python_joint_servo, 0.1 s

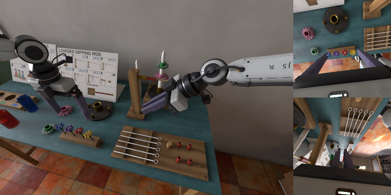R joints 112 22 -121 99 -36 28 132, 454 88 205, 1 71 -71, -100 1 0, 14. L joints -30 117 21 112 108 -71 31, 395 383 170, 0 0 -100, 0 -100 0, 128. Torso joints 387. Base. Camera 151 18 553, 71 16 -68, 22 -98 0
right.servo_j([1.957, 0.383, -2.117, 1.721, -0.628, 0.482, 2.296])
right.gripper.move(0.014)
left.servo_j([-0.525, 2.045, 0.363, 1.957, 1.885, -1.235, 0.542])
left.gripper.move(0.128)
torso.move(0.387)
base.move(0.000, 0.000, 0.000)

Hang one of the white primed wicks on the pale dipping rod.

right.servo_j([1.860, 0.361, -2.160, 1.714, -0.662, 0.396, 2.251])
